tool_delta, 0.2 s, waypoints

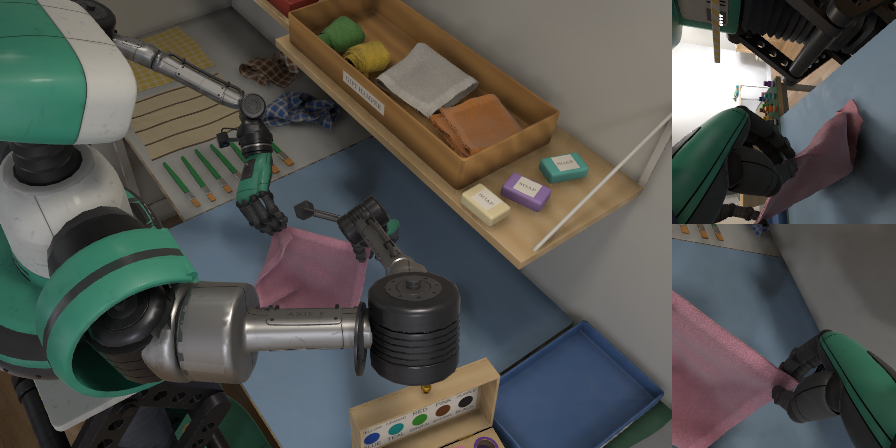R 59 928 751, -2 100 -5, 28 5 96, 0, tips 16 43 122, 20 57 125, 4 56 124, -13 53 121, -27 55 109. L -109 931 827, 52 79 -32, 47 5 88, 0, tips 19 -44 122, 21 -59 126, 4 -54 124, -12 -52 121, -28 -54 109. Base. Camera 1092, 1 75 67, 100 -1 0

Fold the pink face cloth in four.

R496528525494498500500t501510496i500492497m500498499r500501500l500502500 L518529519494500502500t498489496i499511496m500502499r500500500l500499500 B500500500
